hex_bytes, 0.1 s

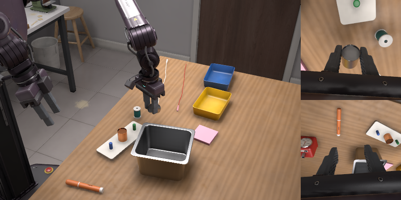R -284 600 774, 34 94 -3, 9 0 100, 48. L -8 763 1020, 4 100 1, -62 2 79, 32. Camera 842, -1 58 81, 100 1 0

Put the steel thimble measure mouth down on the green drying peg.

8008008008008008009028648047E87F79167F9FED
